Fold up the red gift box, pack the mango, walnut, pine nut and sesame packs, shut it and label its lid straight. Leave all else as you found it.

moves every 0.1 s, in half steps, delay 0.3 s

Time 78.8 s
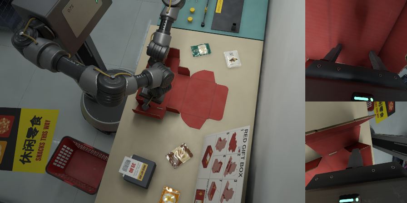C566 R461801385461591512413459528000e442704353 L480819421500600500405500530084e502717467

R607482466492500474500
R608500464492500474500
R610508463490500473500
R610512463490500473500
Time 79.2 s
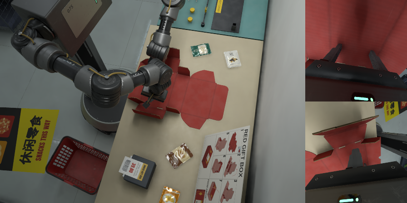C566 R474794381476597507408475530000e442698352 L480819421500600500405500530084e502717467

R611514465491500472500e521510536
R601526467492500477500e521520543
R584544471
R557548481498500494500
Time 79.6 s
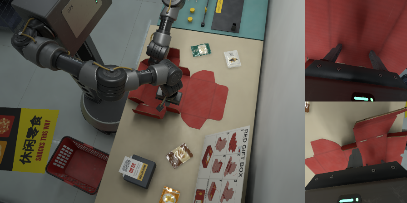C566 R495796374493600502405493531000e446699359 L480819421500600500405500530084e502717467

R529530490
R511512495
hold
hold
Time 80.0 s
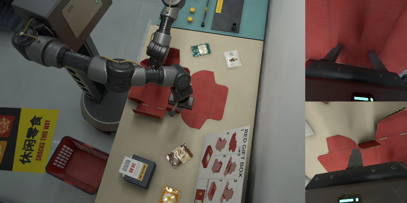C566 R506802370500600500405500531000e450707369 L480819421500600500405500530084e502717467

hold
hold
R498508501500498500500
R496514505500496500500
R493518504
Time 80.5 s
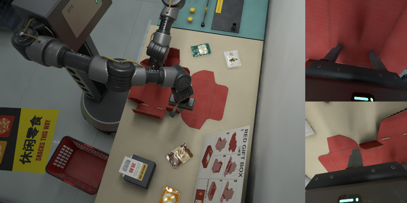C566 R507802370500600500405500531000e450707369 L480819421500600500405500530084e502717467

R491516504
R489512502
R489506502499500498500
R488498503498500497500
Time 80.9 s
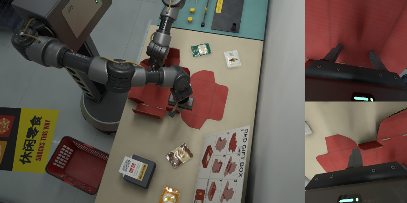C566 R505805371500600499404500529000e450708368 L480819421500600500405500530084e502717467

R483490504497500492500
R474484508498500489500
R465480509497500485500
R456482513496500483500
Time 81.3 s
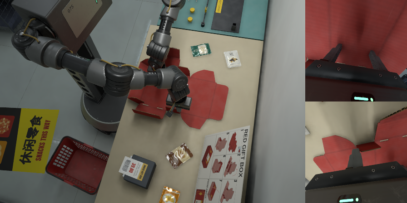C566 R503804372503600498404503529000e447705362 L480819421500600500405500530084e502717467

R448484515495500482500
R440490518495500482500
R438498519495500482500e465492458
R440510518495500482500e474502464
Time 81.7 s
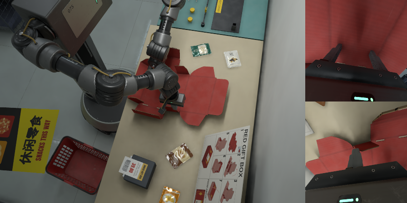C566 R497800374515599494406516529000e440700350 L480819421500600500405500531084e502717467

R444518517494498480500e480510473
R448526515495498482500
R454532514496500483500
R465532509498500487500
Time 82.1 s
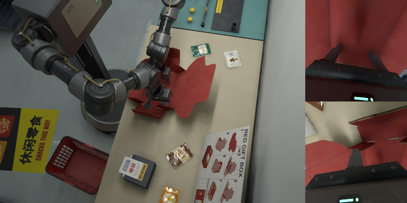C566 R485798377529595490409531528000e434699342 L480819421500600500405500531084e502717467

R476530507498500489500
R488522501
hold
hold
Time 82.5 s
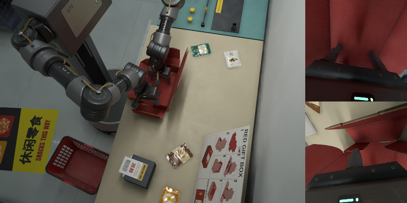C566 R477801380540591487413542527000e432704340 L480819421500600500405500531084e502717467

hold
R505510497 L501512502500500500478
L501480502
L501442502
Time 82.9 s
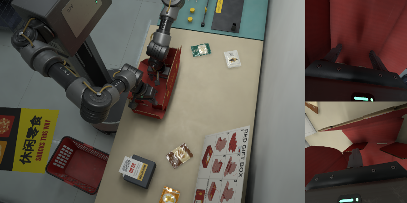C566 R475802381542590487414544526000e431705340 L480819421500600500405500531084e502717467

R501508497 L503408498500498500500
L498402501e512428504
L488416518e513434513
L476436540
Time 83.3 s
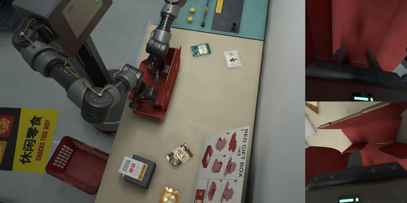C566 R476803380542590487414544526000e431705340 L480810421500600500405500530062e504711468

L463466563
L454490579
L449502586
L451504578
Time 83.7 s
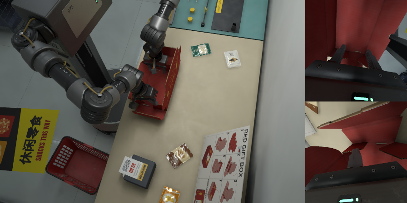C566 R476803380542590487414544526000e431705340 L476796427500600500405500530062e507701472

L466502551
L485502522
hold
hold
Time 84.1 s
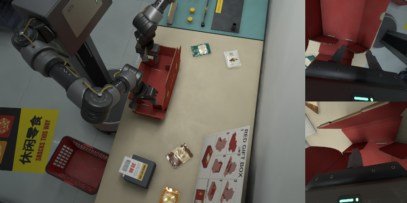C566 R476803380542590487414544526000e431705340 L467796442500600499405500530062e510702477

hold
L510514501500498500500
L519526500
L522528500
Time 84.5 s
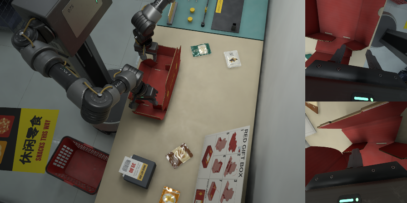C566 R476803380542590487414544526000e431705340 L466796443500600500405500530062e510703477

L519520497
L523506492e506492508
L533498488e508484512
L542494487
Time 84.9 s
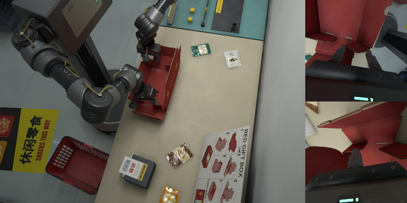C566 R476803380542590487414544526000e431705340 L470801443500600500404500529063e511706479

L543498486
R502506499 L543504486
L542510487
L542516487
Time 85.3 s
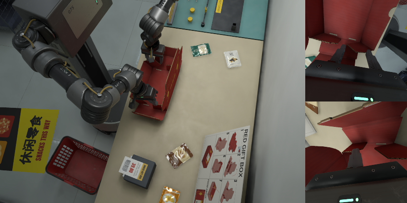C566 R476803380542590487414544526000e431705340 L477800441500600500404500529063e512703482

L540522488
L531524492
R502504499 L519524497501500497496
R502494499 L508522502
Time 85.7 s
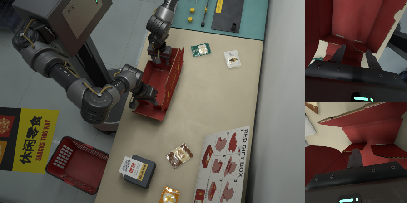C566 R476803380542590487414544526000e431705340 L484800438499600500404499529062e513703484

R502480499 L502522503
R498458501
R496440498496496501540
R488432482482470502540e493434493
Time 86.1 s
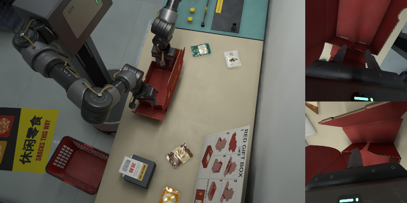C566 R476801380541590487414544526000e431704340 L487802437499600500404499529057e513704484

R479436461466442506540e480430484
R477446443457426507540e459440467
R479458432454422506540e444460455
R485476423454420506500e430480445
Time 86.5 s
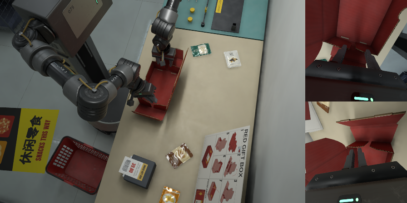C566 R473789377543589485410544505026e430692338 L487802437500600500404500529057e513704484

R489494418454420506500
R493506413452420508500
R495512412454422506500
R495516417454422506500
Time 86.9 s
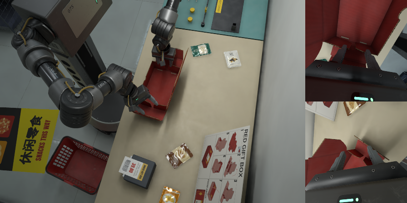C566 R470783363548586482422532446066e417688328 L487802437500600500404500529057e513704484

R496526426456426505500 L495518503500500500500
R502558446469448504500e435566471
R507586467487476502500e462588487
R506572484e481570493
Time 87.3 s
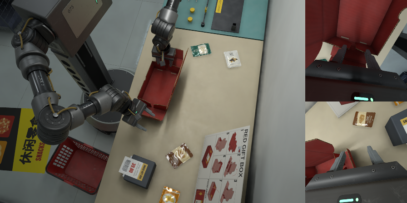C566 R469787346554582482460506408066e398693317 L487802437500600500404500529057e513704484

R504532495499498498500
hold
hold
hold
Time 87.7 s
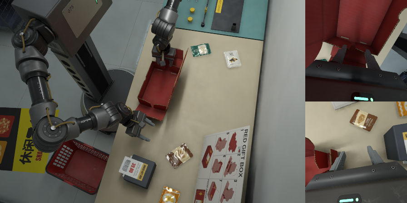C566 R469799341555582483471500404066e393706315 L487802437500600500404500529056e513704484

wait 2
R501500502
hold
R501500502
hold
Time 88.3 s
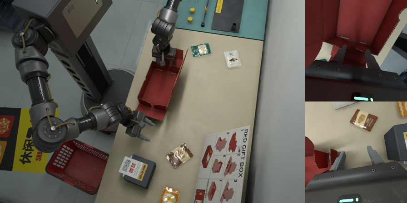C566 R469799342556581483471500404066e393706315 L487802437500600500404500529057e513704484

hold
R502494518500506500500 L492516506500500500485
R502488535501510502500 L490516507
R508480552500510500500
R516478557
R522478559
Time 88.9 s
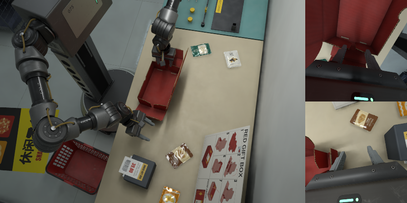C566 R469798344555581482469500405066e396705316 L487802437499600500404499529047e513705484

R524478558
R524484561
R524490566e578486549
R525498563e575492549
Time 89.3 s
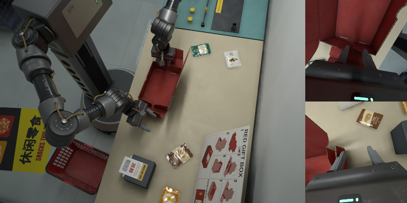C566 R472794355555581480466500406066e408703322 L487803437499600500404500528041e513705484

R521504558e565498551
R519512550
R517516544 L495512503
R516520542
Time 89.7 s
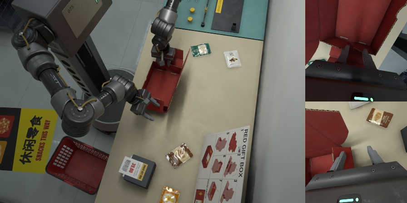C566 R477792367555581480465500406066e422701331 L487803437500600499404500528041e513705484

R516522539
R514522536
R511524531
R507528522497498502500
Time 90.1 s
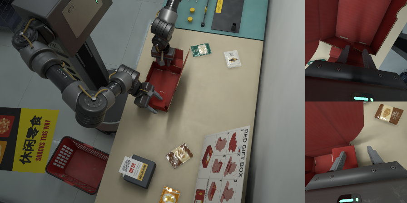C566 R480795376555581480465500406066e430704339 L487803437500600500404500528041e513705484

R503534512493498504490
R502534503491500504500
R501532502491500504480
R501528497491500504500
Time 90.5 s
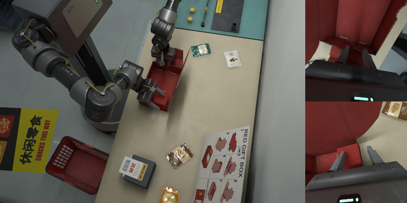C566 R482800381554581479466499406066e435709344 L487803437500600500404500528041e513705484

R497528492489500505488e518512524
R497526488489500505500
R495526484487500506500
R493530478488500508500
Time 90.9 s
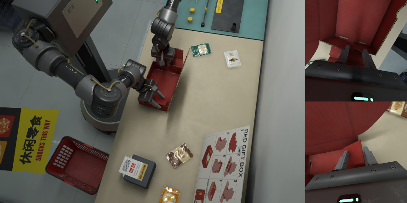C566 R482805382553581475466493406041e438712349 L486803437499600499404500528040e513705484

R491534475488502508500 L498514501
R491536472487502509500
R491538472488502510500
R491542472488502510507
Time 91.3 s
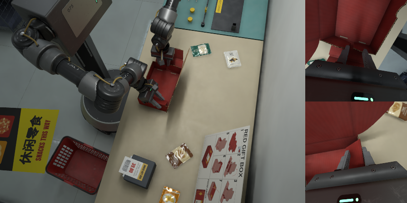C566 R482806382553580470467487407038e440713352 L486802438500600499404500528040e513705484

R491544472491502511490
R490542471
R491538475494502509490 L499516498
R493536478494502509490
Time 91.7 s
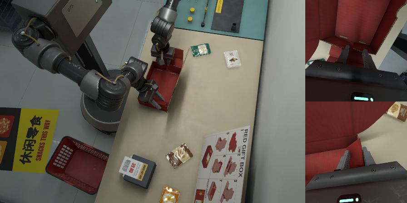C566 R482808381552579467466484407040e441715354 L486802438499600499404500528041e513705484

R493534478494502509490
R494534480494502509490
R494534480494502509490
R494536480
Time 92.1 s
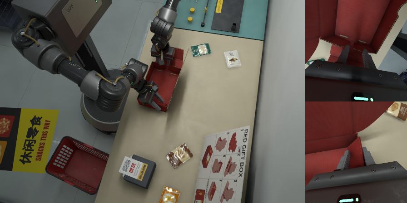C566 R481810380552579467466483407039e441716353 L486802438499600499404500528041e513705484

R495540482
R495544482
R496544483493502507490
R495548482493502507490
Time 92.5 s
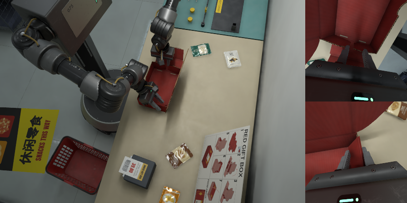C566 R481811380551579467467483407037e440717353 L486802438499600499404500529041e513705484

R495550482493502507490e498538511
R495548482494502506490e495538511
Re497534509
hold
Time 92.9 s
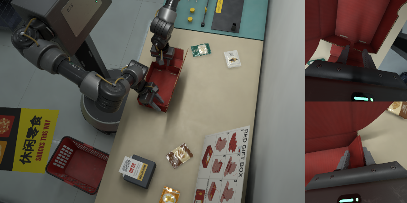C566 R481812380551580467467483407040e440718353 L486802438500600499404500528040e513705484

hold
hold
hold
hold
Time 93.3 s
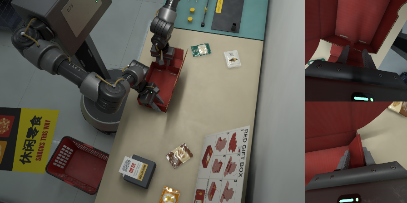C566 R481813380548581466466482408039e440718353 L486802438500600499404500528040e513705484

hold
hold
hold
hold
